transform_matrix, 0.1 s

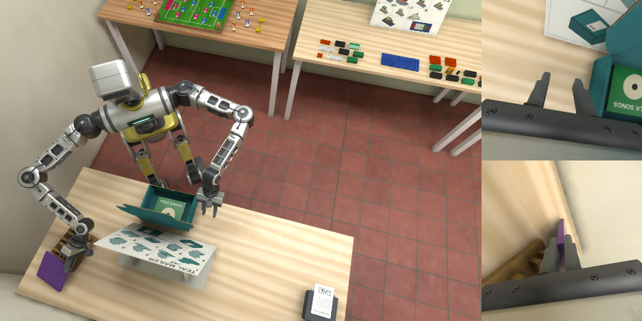R 524 -518 841, 54 -68 -50, 31 -39 87, 10. L 547 130 895, 40 -30 -87, -59 -80 0, 38. Base. Camera 947 149 2188, -41 14 -90, 38 92 -2
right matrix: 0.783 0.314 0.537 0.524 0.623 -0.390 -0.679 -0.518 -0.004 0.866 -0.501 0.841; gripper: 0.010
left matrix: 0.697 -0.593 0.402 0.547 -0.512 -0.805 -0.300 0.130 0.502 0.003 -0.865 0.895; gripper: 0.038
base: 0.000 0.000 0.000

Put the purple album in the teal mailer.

right matrix: 0.782 0.320 0.535 0.523 0.623 -0.392 -0.676 -0.517 -0.007 0.862 -0.506 0.854; gripper: 0.007
left matrix: 0.697 -0.593 0.402 0.548 -0.512 -0.805 -0.300 0.130 0.502 0.003 -0.865 0.895
